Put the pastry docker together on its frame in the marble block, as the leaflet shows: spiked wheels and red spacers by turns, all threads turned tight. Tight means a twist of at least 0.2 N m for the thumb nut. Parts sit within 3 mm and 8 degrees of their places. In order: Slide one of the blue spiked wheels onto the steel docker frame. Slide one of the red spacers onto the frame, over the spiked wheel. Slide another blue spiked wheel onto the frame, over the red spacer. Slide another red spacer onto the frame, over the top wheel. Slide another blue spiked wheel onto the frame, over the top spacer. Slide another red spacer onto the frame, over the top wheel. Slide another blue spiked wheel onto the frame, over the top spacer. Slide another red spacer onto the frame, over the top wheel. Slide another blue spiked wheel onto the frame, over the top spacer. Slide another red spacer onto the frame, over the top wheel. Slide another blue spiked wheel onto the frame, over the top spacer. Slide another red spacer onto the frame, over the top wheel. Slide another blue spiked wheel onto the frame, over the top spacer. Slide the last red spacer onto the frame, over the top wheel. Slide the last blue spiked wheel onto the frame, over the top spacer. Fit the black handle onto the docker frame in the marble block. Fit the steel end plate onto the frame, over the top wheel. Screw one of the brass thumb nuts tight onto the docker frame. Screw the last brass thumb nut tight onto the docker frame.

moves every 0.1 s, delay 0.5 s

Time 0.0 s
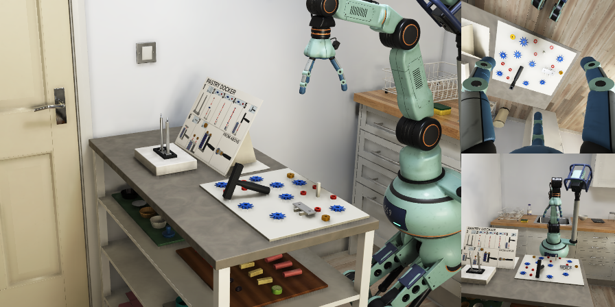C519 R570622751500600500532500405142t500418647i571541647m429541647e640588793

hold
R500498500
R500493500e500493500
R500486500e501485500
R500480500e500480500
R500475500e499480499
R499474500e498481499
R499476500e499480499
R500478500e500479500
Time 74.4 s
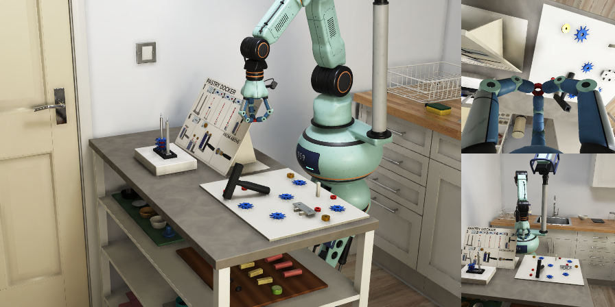C519 R519663789501600500520499402015t500485631i513508630m487508630e574553837

R452501525501494501500
R452501524500494501500
R452501525500494501500
R452501525500494501500
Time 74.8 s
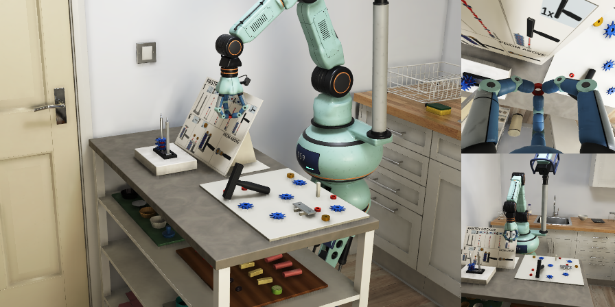C519 R497663800501600499529499404015t500485631i513508630m487508630e564556837

R452501525501494501500
R453501524501495501500
R453501524500495501500
R455501523
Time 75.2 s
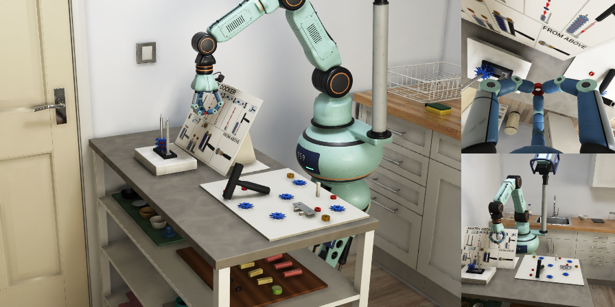C519 R476663810501600500538499407015t500485631i513508630m487508630e551562837

R459501521500498501500
R470501516
R482501509
R491500505
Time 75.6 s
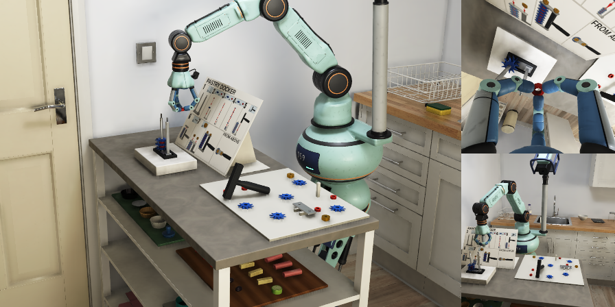C519 R455663821501600500546500411015t500485631i513508630m487508630e536572839

R496500502
hold
hold
hold
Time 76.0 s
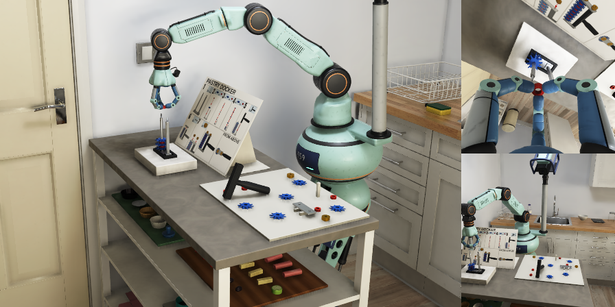C519 R439663829500600500548500412015t500485631i513508630m487508630e524584842

hold
hold
R501508500
R501516501
R501519501
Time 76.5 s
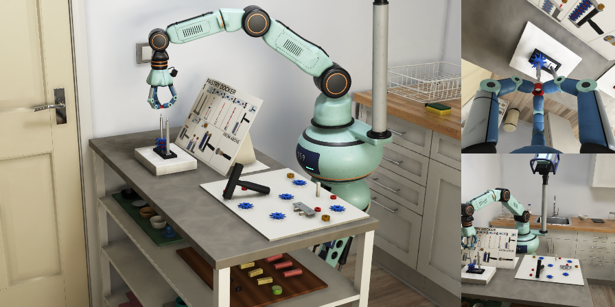C519 R438663830500600500548500412015t500485631i513508630m487508630e522586842

R501519500
R500516500
R500514500
R500516500t500504497i495496497m505495497
R500521500
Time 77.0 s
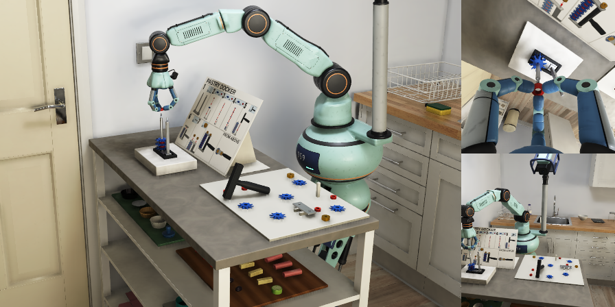C519 R438667830500600500548500412015t500485631i513508630m487508630e522587842

R500527500
R500530500
R500525500
R500517500
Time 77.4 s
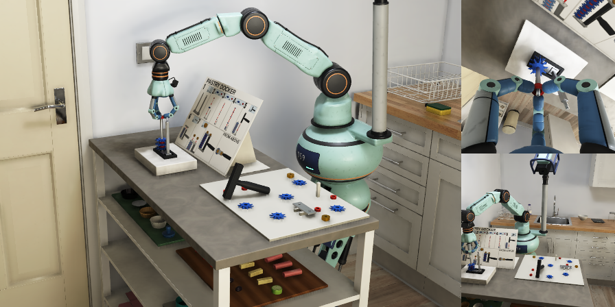C519 R438674830500600500548500412015t500485631i513508630m487508630e521588842

R501509500
hold
R500499500
hold
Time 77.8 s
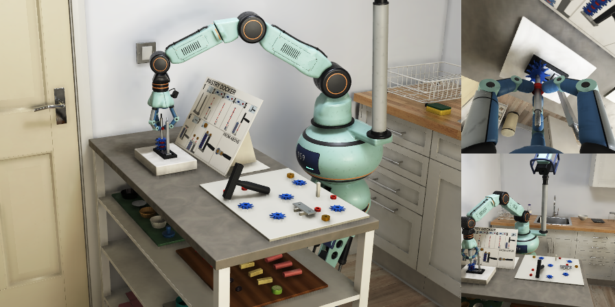C519 R438685830500600500548500412015t500484631i513508631m487507631e518592841

Rt500504498i496498498m504498497
Rt500501499i499499499m502499499
Rt500499500i501500500m499500500
Rt500496500i503501500m497501500
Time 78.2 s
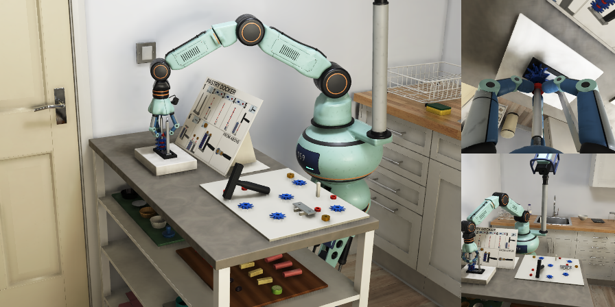C519 R438690830500600500548500412015t500484631i513508631m487507631e517594841

Rt500495500i504503500m495502500
Rt500485501i513508501m486508501
Rt500487501i511507501m488508501
Rt500491501i509505501m491506501
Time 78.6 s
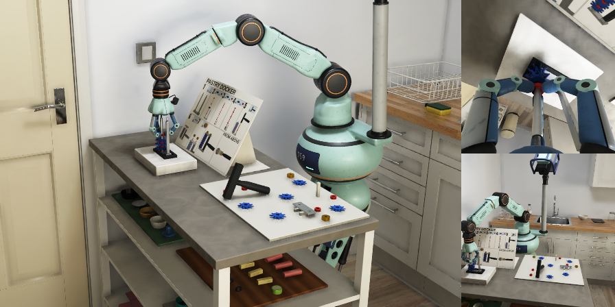C519 R438690830500600500548500412015t500484631i513508631m487507631e517594841

Ri504502501
hold
R500498500
R500490500
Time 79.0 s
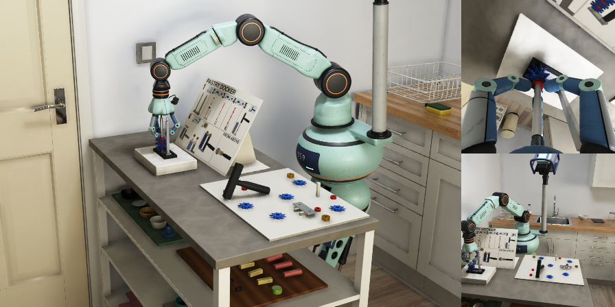C519 R438690830500600500548500412027t500477632i518511631m482510631e517594841

R500479500
R500466500
R500457500
R501459498
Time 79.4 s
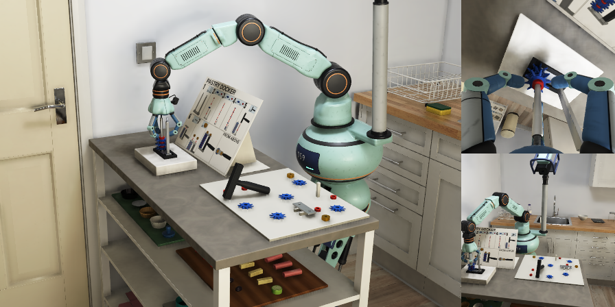C519 R438690830500600500548500412047t500468633i527515632m473515632e517594841

R502463495
R506471490
R510477485500501499500
R515486478500503499500
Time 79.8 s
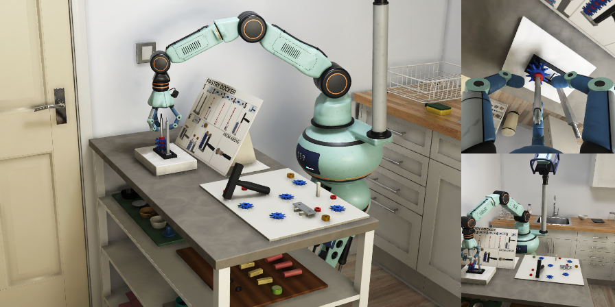C519 R438681830499600500548500412047t500468633i527515633m473515632e520590842

R518492472500506500500
R522498466500510500500
R526504462500513500500
R528507458500515500500
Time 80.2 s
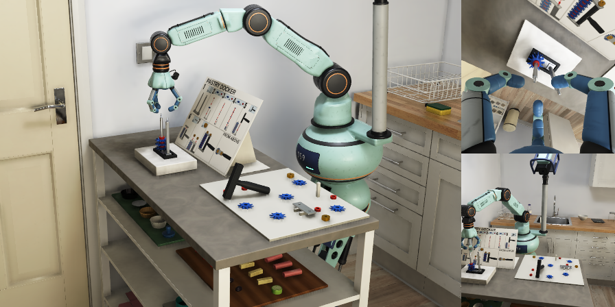C519 R439664827499600500548500412047t500468633i527515633m473515632e524584841

R529508456500516500500
R529509456500517499500
R529509456499517499500
R529509457499516500500
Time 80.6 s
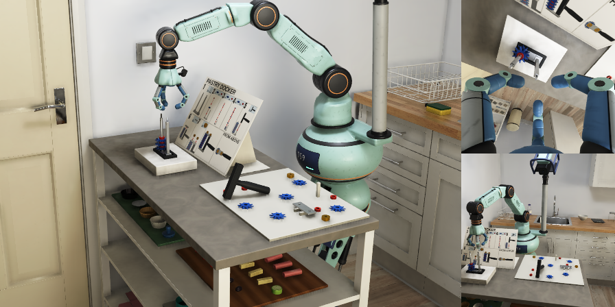C519 R447660816500600500540500408047t500468633i527515633m473515632e530579837

R529509456500516500500
R529508456500517500500
R529509457499517500500
R529509457499516500500
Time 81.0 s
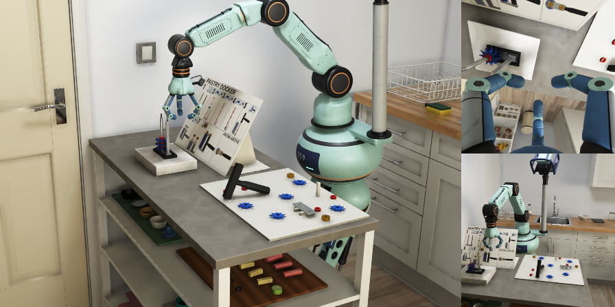C519 R461664797500600501516501401047t500468633i527515633m473515632e537575829

R529509456499516499500
R529509456500517499500
R528509456500517500500
R529509456499517500500
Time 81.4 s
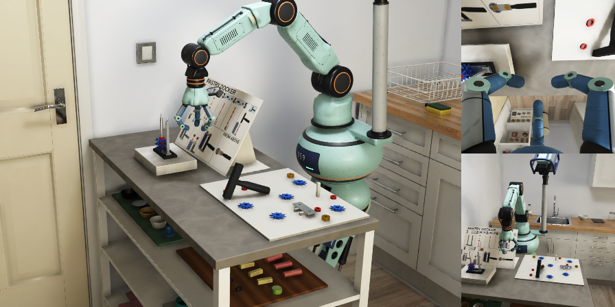C519 R474668778500600501491501400047t500468633i527515633m473515632e542574821

R529509457499516500500
R528508458499516500500
R528510458499515500500
R525513462500511500500
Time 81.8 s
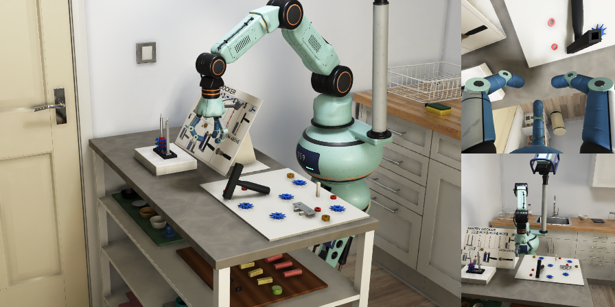C519 R487672759500600501466501406047t500468633i527515633m473515632e546576812

R522516467500507500500
R517520473499503500500
R514524479
R510530485499501500500
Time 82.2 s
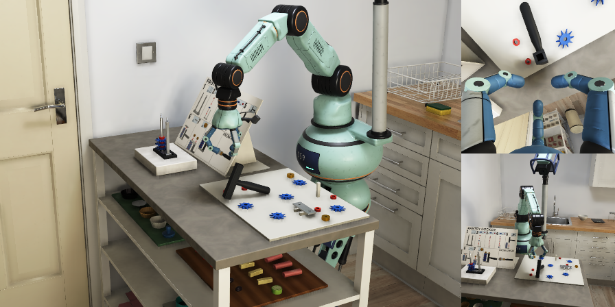C519 R500676739500600500443500418047t500468633i527515633m473515632e550580802

R506534491
R502538496
R501540500
R500532501
